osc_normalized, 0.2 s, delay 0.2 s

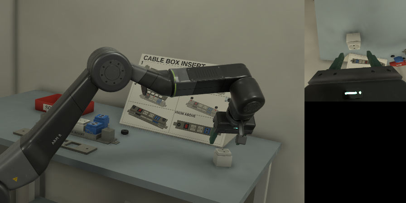R 749 0 935, 18 61 -77, -96 29 0, 72. Base. Camera 30 -1039 1352, 40 89 -24, 92 -39 8

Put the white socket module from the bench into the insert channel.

[0.005, 0.006, -0.034, 0.000, 0.000, 0.000, -0.31, 0.000, 0.000, 0.000]
